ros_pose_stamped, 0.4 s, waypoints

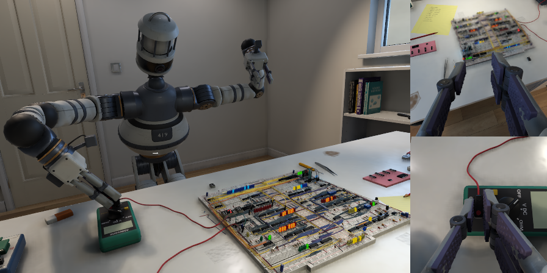R 546 -256 64, 0 60 -80, 100 1 0, 11. L 369 330 302, 78 -25 -58, -31 -95 0, 35. Camera 1175 -260 339, -89 38 -24, 40 91 -6
right_pose: {position: {x: 0.5459, y: -0.2560, z: 0.0637}, orientation: {x: -0.668, y: -0.674, z: -0.223, w: 0.224}}
right_gripper: {position: 0.0110}
left_pose: {position: {x: 0.3691, y: 0.3297, z: 0.3017}, orientation: {x: 0.877, y: -0.137, z: 0.454, w: 0.072}}
left_gripper: {position: 0.0349}

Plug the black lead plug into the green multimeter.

right_pose: {position: {x: 0.5461, y: -0.2562, z: 0.0632}, orientation: {x: -0.668, y: -0.674, z: -0.223, w: 0.224}}
right_gripper: {position: 0.0233}
left_pose: {position: {x: 0.4066, y: 0.2654, z: 0.2695}, orientation: {x: 0.905, y: -0.120, z: 0.405, w: 0.058}}
